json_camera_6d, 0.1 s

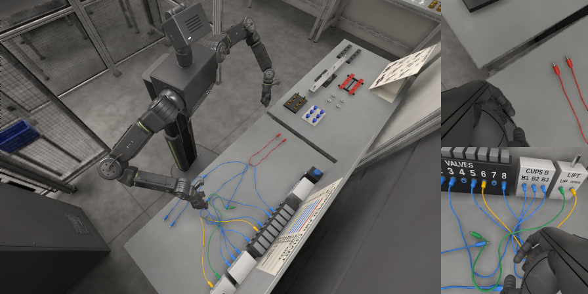R -76 264 1014, 26 1 96, 33 94 -10, 10, tips 14 23 90, 15 55 92, 6 36 63, -8 34 55, -18 33 50. L 287 -267 1302, -38 92 -9, -41 -25 -88, 10, tips 14 -24 91, 15 -56 92, 5 -36 62, -8 -33 56, -18 -33 50. Base. Camera 1160, 2 -46 -89
{"right": {"position": [-0.076, 0.264, 1.014], "rotation": [0.906, -0.345, -0.244, 0.332, 0.938, -0.097], "gripper": 0.010, "thumb": [0.014, 0.023, 0.090], "index": [0.015, 0.055, 0.092], "middle": [0.006, 0.036, 0.063], "ring": [-0.008, 0.034, 0.055], "little": [-0.018, 0.033, 0.050]}, "left": {"position": [0.287, -0.267, 1.302], "rotation": [0.830, 0.297, -0.473, -0.410, -0.250, -0.877], "gripper": 0.010, "thumb": [0.014, -0.024, 0.091], "index": [0.015, -0.056, 0.092], "middle": [0.005, -0.036, 0.062], "ring": [-0.008, -0.033, 0.056], "little": [-0.018, -0.033, 0.050]}, "base": [0.000, 0.000, 0.000]}

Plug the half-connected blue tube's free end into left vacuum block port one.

{"right": {"position": [-0.076, 0.262, 1.015], "rotation": [0.906, -0.346, -0.244, 0.332, 0.938, -0.098], "gripper": 0.010, "thumb": [0.014, 0.024, 0.090], "index": [0.015, 0.055, 0.092], "middle": [0.006, 0.036, 0.062], "ring": [-0.008, 0.034, 0.055], "little": [-0.018, 0.033, 0.050]}, "left": {"position": [0.287, -0.268, 1.303], "rotation": [0.829, 0.298, -0.473, -0.410, -0.249, -0.877], "gripper": 0.010, "thumb": [0.015, -0.023, 0.091], "index": [0.015, -0.056, 0.092], "middle": [0.005, -0.036, 0.062], "ring": [-0.008, -0.033, 0.056], "little": [-0.017, -0.034, 0.050]}, "base": [0.004, -0.013, -0.046]}
